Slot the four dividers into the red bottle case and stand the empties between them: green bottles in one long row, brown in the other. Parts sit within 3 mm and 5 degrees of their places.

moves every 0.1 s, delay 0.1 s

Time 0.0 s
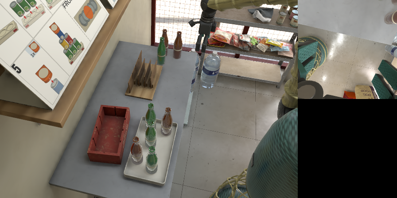C550 R569721527500600500531500595112e631606442

hold
R495498499e492501495
R488496498e480503488
R478493495e465507479
R467489494e461509478
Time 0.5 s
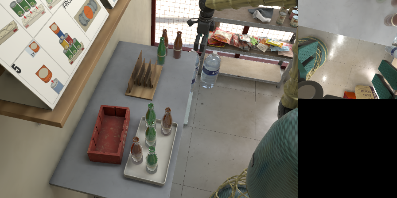C550 R564719527500600500531500595112e622607436

R463488494e471508487
R466489495
R475491496
R483493497
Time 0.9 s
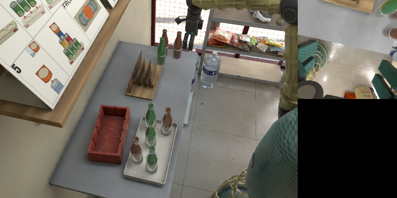C550 R550714524500600500531500595112e612610433

R490496497
R496499499
hold
hold
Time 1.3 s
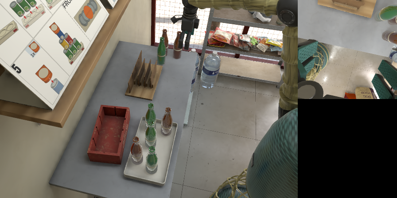C550 R547713524500600500531500595112e611610433

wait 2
R500500499
R499502499499500499500
R497503498498500498500e500501508
R496505498498499498500e502500512
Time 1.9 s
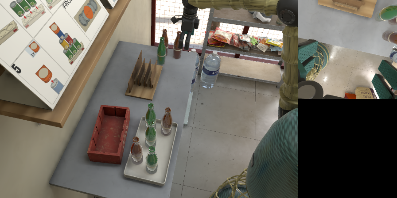C550 R547714524501600499531500595112e611611434

R496505497498499498500e502500513
R495505496497500497500e502501515
R493506496497500497500e502502519
R492508496497499496500e503502522
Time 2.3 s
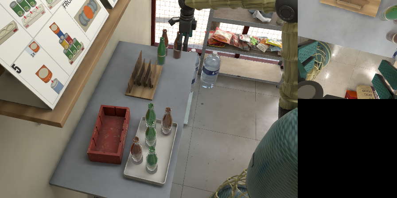C550 R545716522505600496531503595112e612611441

R493508496497499496500e504502524
R492506496497499496500e504503526
R491505495496499496500e505504529
R490506496496499496500e505506531
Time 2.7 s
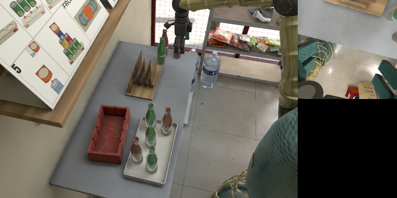C550 R541719521511599491529505595112e614612452

R490505497497499496500e506507533
R490504497498499496500e507508534
R489502498499500496500e507509535
R489500500499500496500e508511536
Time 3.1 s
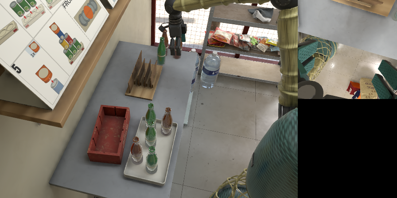C550 R536722519518598488528507596112e616616467

R489498502499500497500e509512537
R490497504500501498500e510513537
R490495505501501498500e511515537
R490493507501502499500e511517538
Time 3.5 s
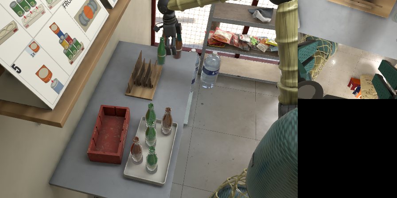C550 R532721521522597487530506595112e620622483

R491491510502503500500e512518538
R492489512502504500500e513519537
R494488514503504501500e513521537
R494487517504505501500e514522535
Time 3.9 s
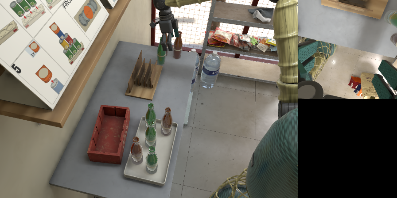C550 R528716526523597489534502594112e626630499

R496486520504507502500e514523534
R498485522503507503500e515523533
R500484524503508503500e516524531
R502484525504509503500e515524529
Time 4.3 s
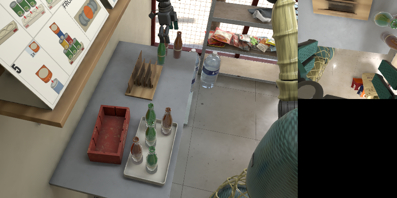C550 R527710535519598492544499590112e633640513

R504484527504510503500e516524527
R506484528504511504500e516524525
R509486529503511504500e516524524
R511486529503511503500e515524522
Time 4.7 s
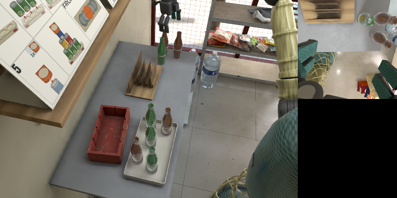C550 R529703548512599496558496582112e640651525

R512487529503511503500e514523520
R512488528503511503500e514522517
R514490527503511503500e514520515
R515491526502511503500e513519514
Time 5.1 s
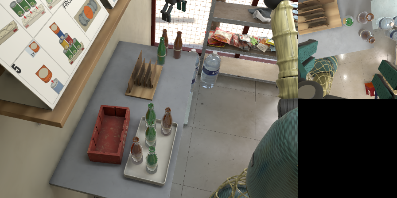C550 R534698561507600498571497570112e646661533

R515492525501511503500e512518513
R514494523501510502500e510517511
R514495520502509502500e510514509
R513495517502508501500e510513507
